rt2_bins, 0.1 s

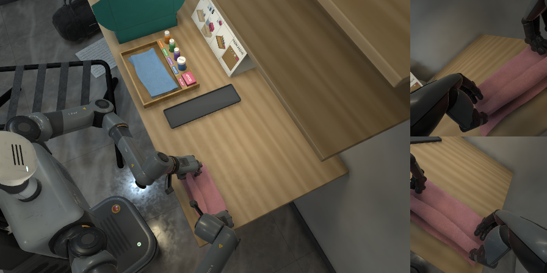R 437 -338 38, -28 16 -95, 93 -19 -30, 30, tips 17 23 123, 26 70 125, 6 69 124, -13 41 65. L 482 -137 36, 0 1 -100, -98 22 0, 30, tips 17 -23 123, 26 -69 125, 6 -69 124, -13 -41 65. Base. Camera 270 -472 1207, 28 33 -90, 79 -61 2

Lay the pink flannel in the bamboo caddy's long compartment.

0 128 128 128 128 128 128 168 128 129 128 128 128 128 128 128 128 128 128 128 128 128 127 128 128 128 167 128 128 128 128 128 128 128 128 128 128 128 128 128 128 128
